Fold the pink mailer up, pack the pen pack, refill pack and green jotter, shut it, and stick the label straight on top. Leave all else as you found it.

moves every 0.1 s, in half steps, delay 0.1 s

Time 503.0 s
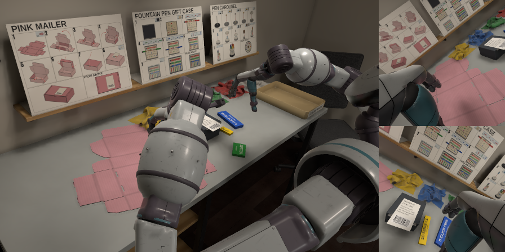C532 R572641539499600500443500582119t521486652i530630654m506630655e691618559 L498636439501600499557499418119t521514652i530370654m506370654e499645323

hold
R500496500 L500496500
R500486500e490516498 L500488500e501484496
R500474498e485520495 L502476500e504468493
R500466498e485508493 L502464498e504456491
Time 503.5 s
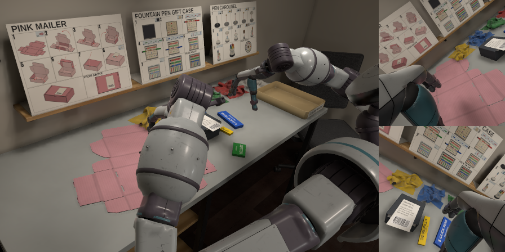C532 R572638539499600500443500582119t521486652i530630654m506630655e690619559 L498634439501600499557499418119t521514652i530370654m506370654e499644323

R500456500502500500500e488494491 L500456498e502448490
R500448500e486488491 L500448500e500440492
R498440500e483482492 L500440500502500500500e500430490
R500452500e487482493 L500450500e502442492
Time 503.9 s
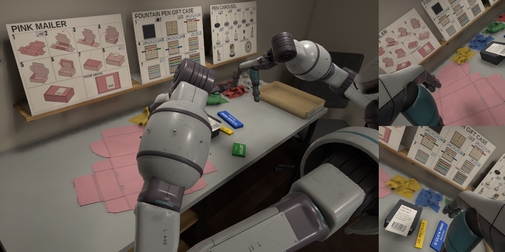C532 R572628539499600500443499582119t521486652i530630654m506630655e687619557 L498624438501600499557499418119t521514652i530370654m506370654e499632321

R500462500e493480492 L500462500e501458494
R500462500e493478492 L500464500e503458496
R498458500e493476492 L500458500e501452496
R500456500e493474492 L500456500e501450496
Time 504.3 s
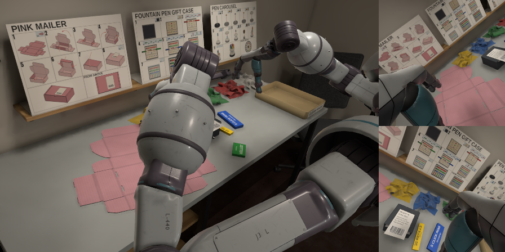C532 R572618539499600500443499582119t521486652i530630654m506630655e685614556 L498614438501600500557500418119t521514652i530370654m506370654e500620319

R500456500e493474492 L500456500e501450494
R500460500e495474493 L500460500e503454495
R500458500502500500500e495472493 L500456500e503450495
R500458500e494472491 L500456500e503450495
